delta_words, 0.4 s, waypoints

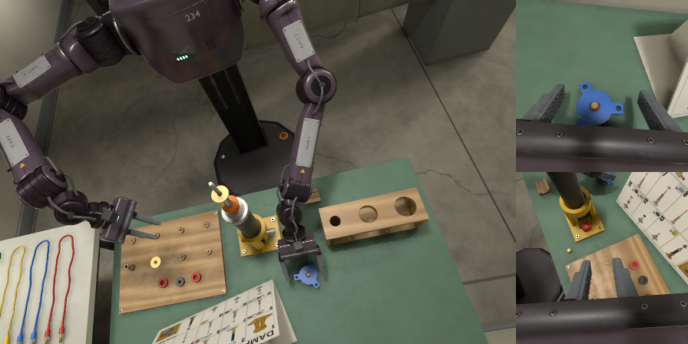R -455 742 188, 57 82 -10, -17 0 -98, 28. L -62 978 85, 12 65 -75, -99 0 -16, 96. Base. Camera 1745, -19 89 40, 98 21 0

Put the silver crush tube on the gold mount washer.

R left 109 down 97 near 31 cw 3 L right 0 tipaway 0 B500500500
